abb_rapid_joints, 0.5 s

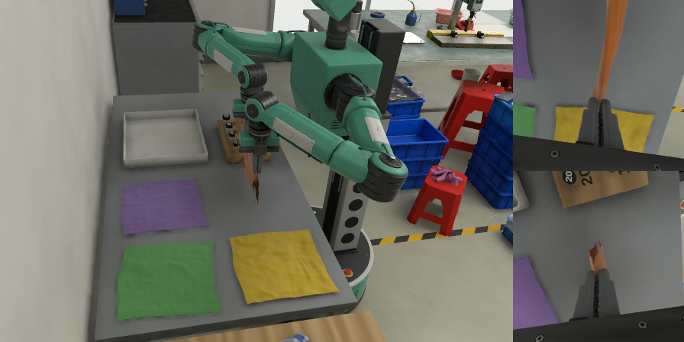R joints 100 -2 -88 104 -81 90 22, 385 145 178, 1 0 -100, -99 11 -1, 3. L joints 92 77 -79 131 -81 98 138, 410 349 178, 0 -1 -100, -99 11 0, 2. Torso joints 561. Base. Camera 739 1407 938, -24 -79 -57, -97 25 6
T_ROB_R: MoveAbsJ [99.7,-1.7,-87.9,104.3,-81.0,89.6,22.3], vmax, fine, tool0;
T_ROB_R: g_MoveTo 2.7;
T_ROB_L: MoveAbsJ [91.7,77.0,-79.4,130.9,-81.4,98.5,138.4], vmax, fine, tool0;
T_ROB_L: g_MoveTo 2.4;
Set_torso [560.6];
Set_base [0.0,0.0,0.0];

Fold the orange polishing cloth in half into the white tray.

T_ROB_R: MoveAbsJ [99.6,5.6,-88.8,99.8,-82.7,91.1,9.2], vmax, fine, tool0;
T_ROB_R: g_MoveTo 4.9;
T_ROB_L: MoveAbsJ [94.3,64.1,-82.8,120.4,-84.2,97.1,141.7], vmax, fine, tool0;
T_ROB_L: g_MoveTo 1.4;
